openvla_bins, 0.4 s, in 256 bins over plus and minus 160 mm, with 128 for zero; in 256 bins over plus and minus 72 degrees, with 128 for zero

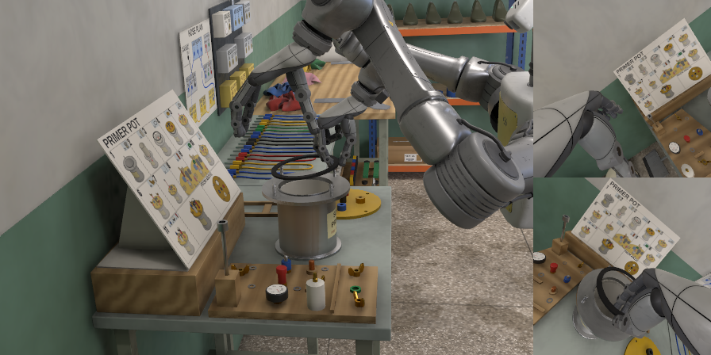R 154 -39 1505, 6 94 35, -99 0 17, 7, tips 16 38 134, 26 60 136, 7 61 136, -11 46 60. L 19 -86 1129, 6 94 34, 98 0 -18, 104, tips 9 10 133, 25 -112 135, 6 -113 135, -11 -113 131. Base. Camera 687, -6 -94 -34

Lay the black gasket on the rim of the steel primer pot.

130 148 129 128 128 128 0 128 128 128 128 128 128 128 128 128 128 128 128 128 128 128 128 128 128 255 128 128 128 128 128 128 128 128 128 128 128 128 128 128 128
